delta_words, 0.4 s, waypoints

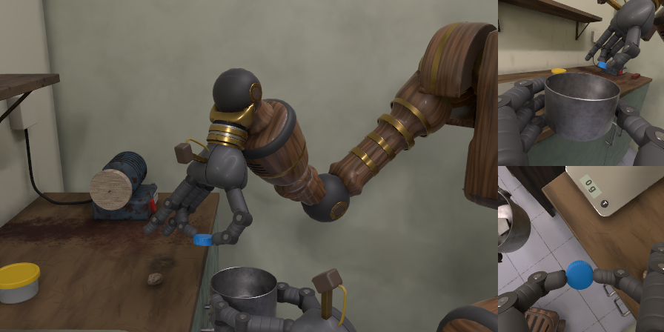R -70 318 684, -22 89 -39, -84 3 54, 27, tips 0 -25 129, 23 89 140, 0 20 130, -23 92 138. L -3 341 551, -74 -3 67, 67 0 74, 78, tips 0 47 145, 23 -47 146, 0 -48 146, -23 -39 146. Camera 1228, 0 28 96, 100 1 0

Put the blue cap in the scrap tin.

R right 39 up 46 near 85 tipnear 7 ccw 15 tipleft 5 close 15t500503499i500503498m500495498r500500500 L right 0 close 15t500488499i500510500m500510500r500500500
